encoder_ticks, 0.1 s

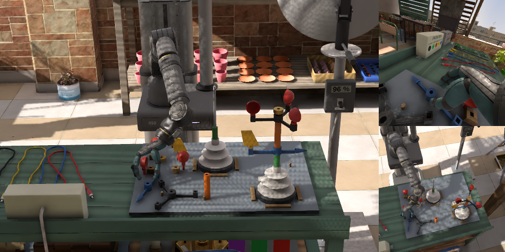R joints -5 48 9 75 -64 56 147, 652 -14 910, 50 0 -87, 0 -100 0, 35, tips 13 15 104, 18 63 106, 4 63 105. Torso joints 531. Base. Camera 2282 200 1891, -89 -4 -45, -3 100 -3
1994,2593,2150,2899,1323,2684,3726,35,13,15,104,18,63,106,4,63,105,531,0,0,2048

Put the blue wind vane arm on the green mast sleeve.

1990,2642,2147,2843,1323,2684,3718,26,13,19,104,18,56,106,4,59,105,531,0,0,2048
